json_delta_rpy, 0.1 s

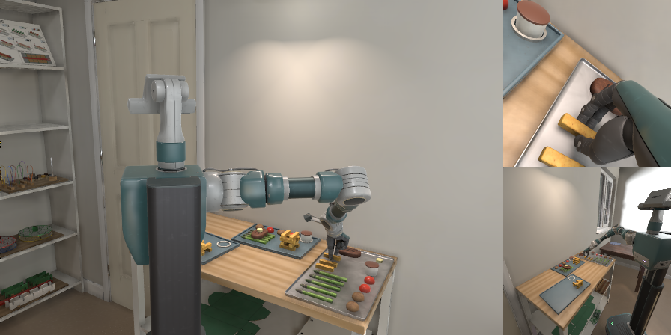R 338 -642 30, 3 1 -100, 72 -70 1, 12, tips 15 33 124, 24 60 125, 6 60 126, -9 40 59, -21 40 53. Base. Camera -922 28 691, 95 -24 -22, -24 -97 3

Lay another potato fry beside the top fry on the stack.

{"arm": {"position": {"x": 4.7, "y": 11.1, "z": 18.8}, "grip": 0.00, "ring": {"ring_x": -1.0, "ring_y": 1.0, "ring_z": -0.4}}}
